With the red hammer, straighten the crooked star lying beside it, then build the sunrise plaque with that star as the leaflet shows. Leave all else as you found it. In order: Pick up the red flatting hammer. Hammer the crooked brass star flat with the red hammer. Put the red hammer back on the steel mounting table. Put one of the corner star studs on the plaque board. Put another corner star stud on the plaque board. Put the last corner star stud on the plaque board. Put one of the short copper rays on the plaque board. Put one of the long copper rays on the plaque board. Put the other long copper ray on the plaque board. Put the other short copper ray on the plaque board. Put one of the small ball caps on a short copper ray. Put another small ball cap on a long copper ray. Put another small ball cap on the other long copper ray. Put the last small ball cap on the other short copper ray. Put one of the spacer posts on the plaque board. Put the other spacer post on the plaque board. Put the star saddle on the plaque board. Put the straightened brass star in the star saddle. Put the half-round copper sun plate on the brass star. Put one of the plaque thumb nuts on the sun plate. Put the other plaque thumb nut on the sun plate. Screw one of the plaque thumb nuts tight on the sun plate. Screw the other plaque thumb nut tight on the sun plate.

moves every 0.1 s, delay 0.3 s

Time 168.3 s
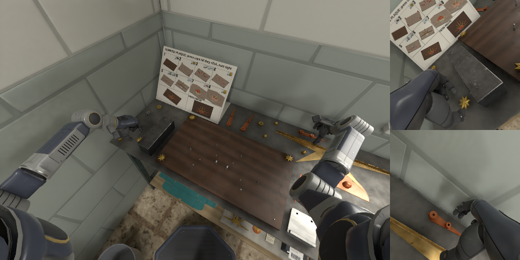C553 R642658361502600504547496588080t515499624i524595626m507595625r490540566l479539560e578616279 L425655356500600500440500420021t515478624i515427625m506456574r490459566l479461560e384599263 E500553

L500499499
hold
hold
hold
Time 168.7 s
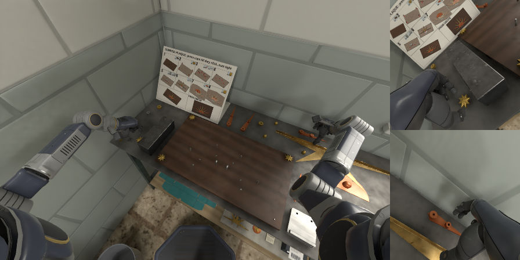C553 R642658361502600504547496588080t515499624i524595626m507595625r490540566l479539560e578616279 L424655357500600500440500420021t515478624i515427625m506456574r490459566l479461560e384599263 E500553

R501499498 L500498499
hold
R500500499
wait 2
R499504498500501500500
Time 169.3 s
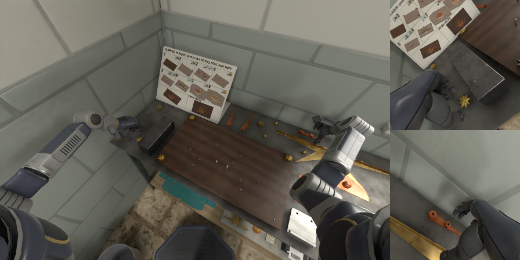C553 R642658360502600504547496588080t515499624i524595626m507595625r490540566l479539560e578616279 L424655357500600500440500420021t515478624i515427625m506456574r490459566l479461560e384599263 E500553

R498510498
R497512498
R497511498
R498510499
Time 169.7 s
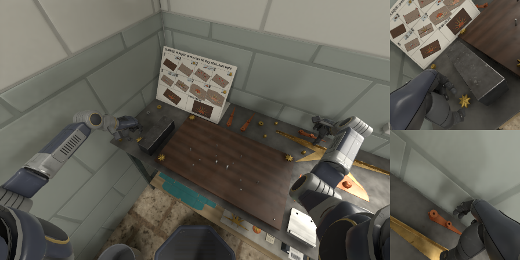C553 R642661360502600504548496588080t515499624i524595626m507595625r490540566l479539560e577616278 L424655357500600500440500420021t515478624i515427625m506456574r490459566l479461560e384599263 E500553

R499509499
R500506499
R500503498
R499501496
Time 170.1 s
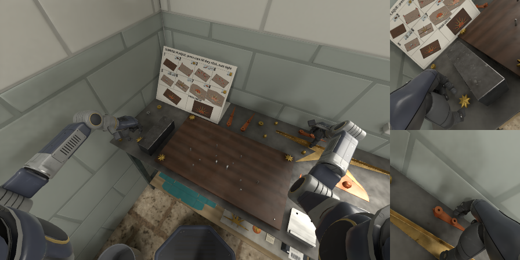C553 R641665360502600504548496588080t515499624i524595626m507595625r490540566l479539560e577617278 L424655357500600500440500420021t515478624i515427625m506456574r490459566l479461560e384599263 E500553

R497501494
R497501493
R497500493
R496500493
